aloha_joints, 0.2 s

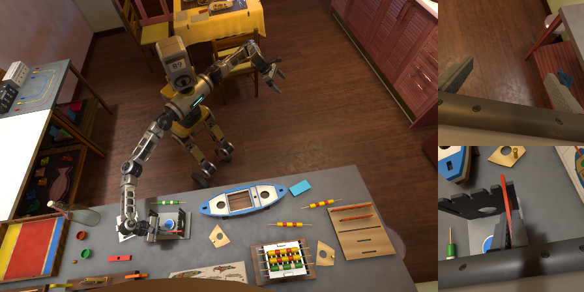R joints 39 79 -29 48 -63 83 -78, 433 -608 122, 51 43 -74, 65 -76 1, 4. L joints 96 83 -67 128 -110 93 60, 425 378 285, 64 24 -73, 34 -94 0, 110. Torso joints 404. Base. Camera 873 -492 1226, -43 31 -85, 75 64 -15
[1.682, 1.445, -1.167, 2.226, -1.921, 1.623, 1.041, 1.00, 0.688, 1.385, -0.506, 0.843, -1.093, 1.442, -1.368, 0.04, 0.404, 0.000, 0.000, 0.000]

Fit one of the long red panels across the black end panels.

[1.682, 1.443, -1.167, 2.226, -1.921, 1.625, 1.042, 1.00, 0.680, 1.388, -0.506, 0.832, -1.088, 1.446, -1.381, 0.00, 0.404, 0.000, 0.000, 0.000]
